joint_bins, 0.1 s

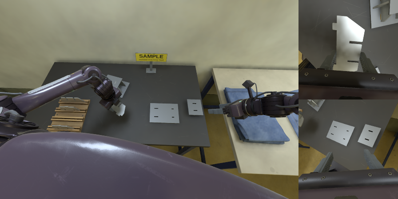R joints 36 66 -47 106 -60 4 -103, 468 -202 1077, 18 56 -81, 68 -67 -31, 79. L joints 17 59 -38 103 -72 -35 3, 400 312 950, 11 1 -99, 95 -30 10, 59. Torso joints 931. Base. Camera 120 20 1625, 48 15 -87, 29 -96 0

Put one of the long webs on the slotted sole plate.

138 118 129 117 115 137 138 106 137 124 122 135 124 125 128 115 128 128 128 128
